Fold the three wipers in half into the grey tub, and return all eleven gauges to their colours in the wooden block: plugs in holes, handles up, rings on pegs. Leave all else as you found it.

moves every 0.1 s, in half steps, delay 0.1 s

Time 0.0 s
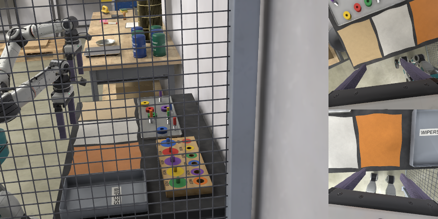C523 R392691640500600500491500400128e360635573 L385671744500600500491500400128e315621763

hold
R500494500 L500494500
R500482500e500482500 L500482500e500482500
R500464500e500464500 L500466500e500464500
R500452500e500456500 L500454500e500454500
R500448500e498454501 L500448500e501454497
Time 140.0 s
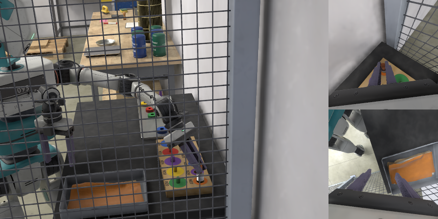C523 R394698587500600500594500467090e328635551 L523710583548579461437500423014e454658675

L499506498
L500506500
L498506501
L498504501
L500502500
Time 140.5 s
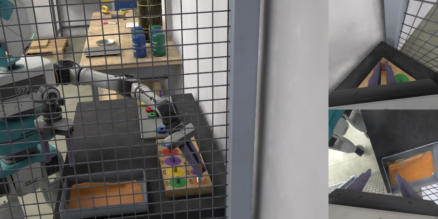C523 R394698587500600500594500467090e328635551 L523712583548579461437500423014e454659675

hold
hold
L500502500
L500506500
L500508500
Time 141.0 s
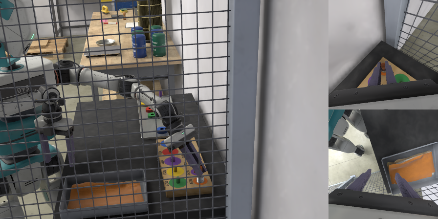C523 R394698587500600500594500467090e328635551 L523713583548579461437500423014e454659675

L500508500
L498510501
L498510501
L500508500
L502506499
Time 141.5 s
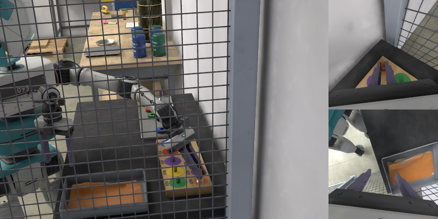C523 R394698587500600500594500467090e328635551 L523716583548579461437500423014e454660675

L500504500
hold
L501502502
hold
hold
L500502500500500500522
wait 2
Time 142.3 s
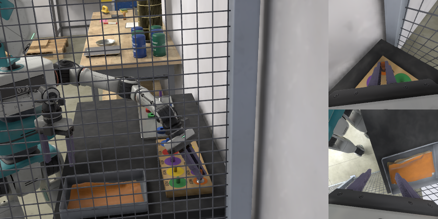C523 R394698587500600500594500467090e328635551 L523716583548579461437500423014e454661675

hold
hold
hold
L500500500
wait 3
L500500500
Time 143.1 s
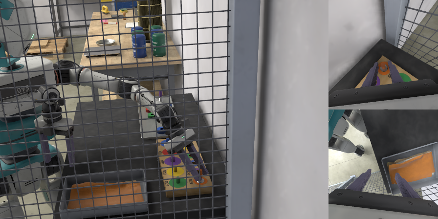C523 R394698587500600500594500467090e328635551 L523717583548579461437500423036e454661675

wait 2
L500494500
L500484500
L500472500
L499462503
L499452513500498500500
L496450527499496503500
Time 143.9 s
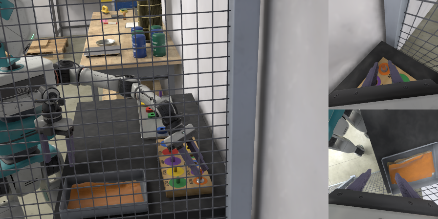C523 R394698587500600500594500467090e328635551 L523710583548579461437500423036e455658677

L491460552499490503500e518476553
L486474574499486503500e517486577
L486488588501484502500e513498582
L487496593501484502500e509496583
L484504592501484504500
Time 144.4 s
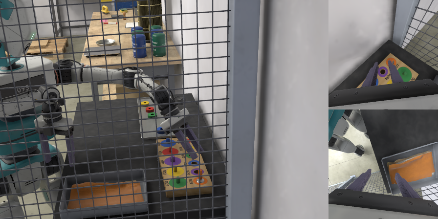C523 R394698587500600500594500467090e328635551 L520701601551579466446499416036e459655696

L484502592501482504500
L485502594501482504500
L487502593501482504500
L485502594501480504500
L484502592499480503500
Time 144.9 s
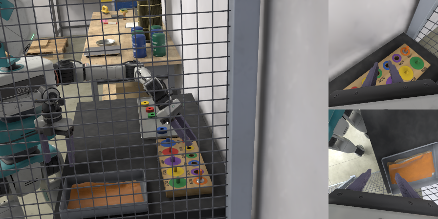C523 R394698587500600500594500467090e328635551 L516701624554580474459498409036e458654714

L484502592499480503500
L485502594501480504500
L485504594502480503500
L484502592502480503500
L486500591501478504500
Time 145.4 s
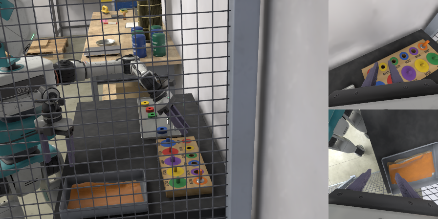C523 R394698587500600500594500467090e328635551 L512702650556581484477497403036e452652732

L486500591501478504500
L484502592501480504500
L484502592499480503500
L484500592499478503500
L484500592501478504500
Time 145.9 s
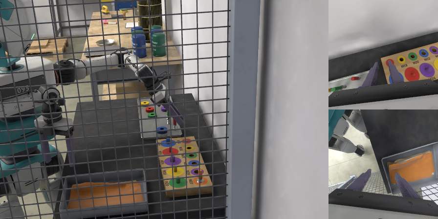C523 R394698587500600500594500467090e328635551 L507702678556583496499496400036e439647752

L484500592501478504500
L485502594502478503500e453490545
L484502592502478503500
L484500592499478503500
L484500592499478503500
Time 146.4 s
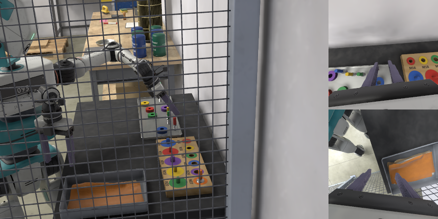C523 R394698587500600500594500467090e328635551 L503702703553584507520496402036e426643764

L484500592501480504500
L484502592501480504500
L484500592501478502500e448496527
L484500592501478502500e452496522
L484500592499480503500e451494520
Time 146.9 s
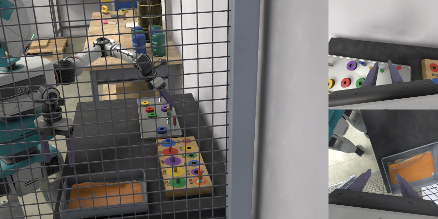C523 R394698587500600500594500467090e328635551 L499702729549586517539496408036e411640771

L482500593501480504500
L483500590499480503500
L483500590499480503500
L484500592501480502500
L484500592501480502500
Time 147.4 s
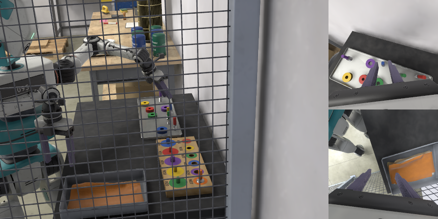C523 R394698587500600500594500467090e328635551 L494702752543587524554497416036e401638775

L484500592499482503500
L484500592501482504500e474502505
L483500590501482502500e481506503
L484500589501484502500
L484502589501484502500
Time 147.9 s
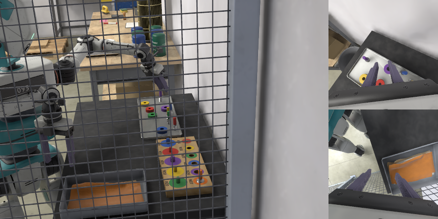C523 R394698587500600500594500467090e328635551 L490702777536588531568498427036e393638776

L484510582501484502500
L485516572501486502500
L490528554
L495540537500496500500
L498544518
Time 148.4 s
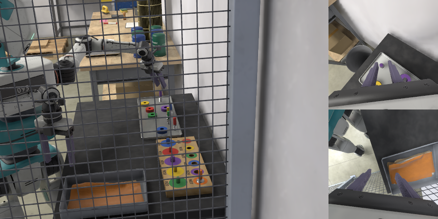C523 R394698587500600500594500467090e328635551 L486706798530589535577500436036e391638777

L498544504
L499538498
L500530500
L500522500
L502514499
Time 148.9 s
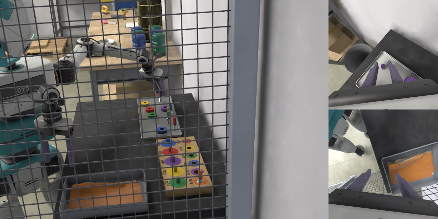C523 R394698587500600500594500467090e328635551 L486718801530588536577500437036e392642777

hold
hold
L500500500500500500464
hold
hold
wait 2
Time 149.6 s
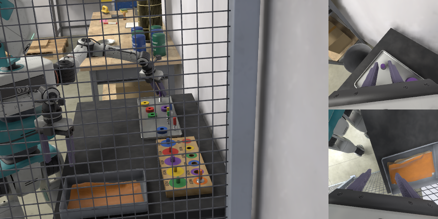C523 R394698587500600500594500467090e328635551 L486719800530588536577500437031e393642777

hold
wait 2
L500492500
L500484500e496500501
L497474499e491500501
L499462498
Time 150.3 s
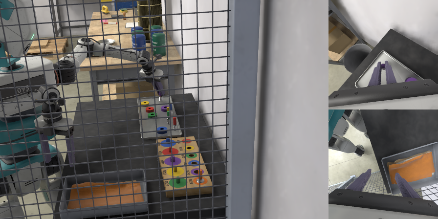C523 R394698587500600500594500467090e328635551 L486717800530588536577500437014e392642777

L500448500500502500500
L502438496500504500500
L505436478500508500500
L507438457500512500500
L512456435500514500500
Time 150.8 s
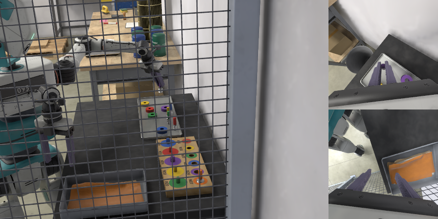C523 R394698587500600500594500467090e328635551 L486701797531589534574500433014e390637776

L516476418500516500500
L517490410500518500500
L517496410500518500500e522504497
L517498410500518500500
L517500410500518500500
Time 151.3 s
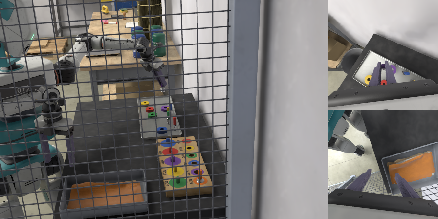C523 R394698587500600500594500467090e328635551 L490696776536588530564500423014e393636776

L517500410500518500500
L517500410498520501500
L517500410498520501500
L517500410500520500500
L516500411500520500500e543514489
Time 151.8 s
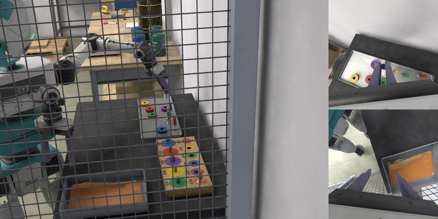C523 R394698587500600500594500467090e328635551 L495696749541588522548500412014e405636773

L516500408499520498500
L517500410499520498500
L517500410500520500500
L516498408498522501500
L514500409500522500500
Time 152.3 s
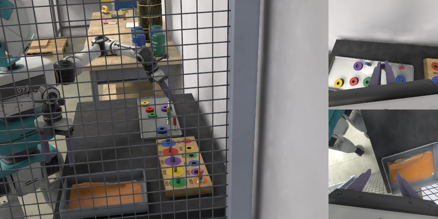C523 R394698587500600500594500467090e328635551 L500696723545588514530500405014e419639768

L516500411499520498500
L517498410499520498500
L517498410500522500500
L516500408500522500500
L516500408500520500500
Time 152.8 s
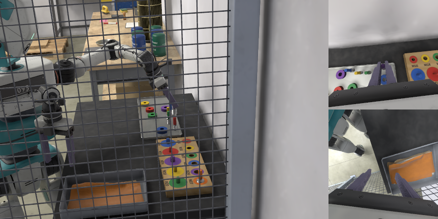C523 R394698587500600500594500467090e328635551 L504696698546588505510500400014e434643757

L517498410499520498500
L516498408499522498500
L514498409500522500500
L516500411500520500500
L517500410499520498500
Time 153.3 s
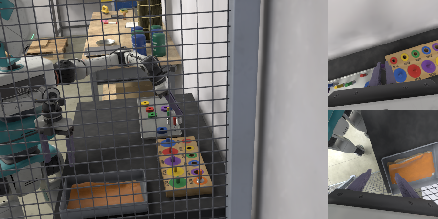C523 R394698587500600500594500467090e328635551 L508696676546589496492500400014e445649745

L516498408499520498500e534512442
L514498409499520498500
L514498409499520498500
L514500409500520500500
L517498410499520498500
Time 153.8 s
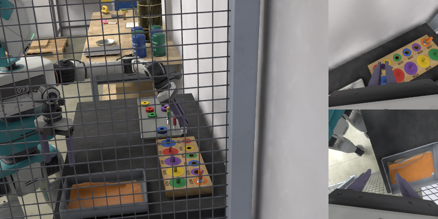C523 R394698587500600500594500467090e328635551 L513696648545589487471500404014e455653723

L517498410499518498500
L514500409499518498500
L514500409499518498500
L516500411499518498500
L515500414499516498500e503490424
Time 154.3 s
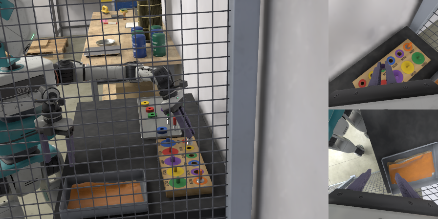C523 R394698587500600500594500467090e328635551 L517696623542588479455500411014e459655701

L514506419499514498500
L512510427499514498500
L512518437499512498500
L509524448499510498500
L507534467500506500500
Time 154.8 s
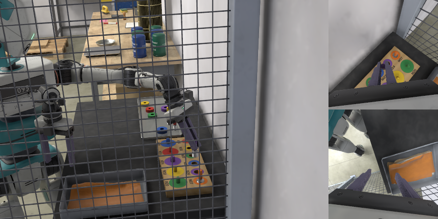C523 R394698587500600500594500467090e328635551 L520699604539588474444500417014e458654686

L503538483500504500500
L501534494
L500528500
L500520500
L500514500
